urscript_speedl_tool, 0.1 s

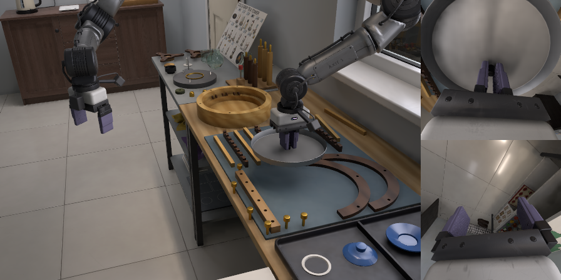R -341 471 1024, 0 100 0, 83 0 -56, 94. L 196 556 1026, 0 100 0, -96 0 -28, 13. Base. Camera 669, -2 46 89, 100 4 0

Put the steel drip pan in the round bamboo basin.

speedl(in_tool([0.000, 0.000, 0.000, 0.00, 0.00, 0.00]), a=5) # right
rq_move(0) # right
speedl(in_tool([-0.247, 0.001, -0.001, 0.00, 0.00, 0.00]), a=5) # left
rq_move(255) # left
set_base([0.000, 0.000, 0.00])
